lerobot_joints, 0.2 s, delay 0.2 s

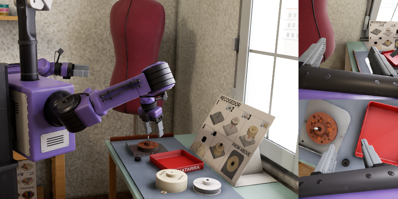R joints 126 43 52 112 74 71 38, 528 -171 828, 31 2 -95, 9 -100 1, 55. L joints 79 105 110 132 -36 -14 135, 499 281 1044, 81 -59 -7, -59 -80 -12, 94. Torso joints 591. Base. Camera -565 -1204 1313, 70 68 -22, 70 -71 2
{"right_j1.pos": 125.9, "right_j2.pos": 43.3, "right_j3.pos": 52.2, "right_j4.pos": 112.1, "right_j5.pos": 73.9, "right_j6.pos": 71.4, "right_j7.pos": 38.5, "right_grip.pos": 59, "left_j1.pos": 78.6, "left_j2.pos": 105.3, "left_j3.pos": 110.4, "left_j4.pos": 132.4, "left_j5.pos": -35.9, "left_j6.pos": -13.8, "left_j7.pos": 134.6, "left_grip.pos": 100, "t1.pos": 591.5, "forward.pos": 0.0, "left.pos": 0.0, "turn_left.pos": 0.0}

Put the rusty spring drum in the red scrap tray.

{"right_j1.pos": 115.5, "right_j2.pos": 28.7, "right_j3.pos": 58.2, "right_j4.pos": 96.4, "right_j5.pos": 78.2, "right_j6.pos": 65.0, "right_j7.pos": 30.2, "right_grip.pos": 59, "left_j1.pos": 78.6, "left_j2.pos": 105.3, "left_j3.pos": 110.4, "left_j4.pos": 132.4, "left_j5.pos": -35.8, "left_j6.pos": -13.8, "left_j7.pos": 134.6, "left_grip.pos": 100, "t1.pos": 591.5, "forward.pos": 0.1, "left.pos": 0.0, "turn_left.pos": 0.0}
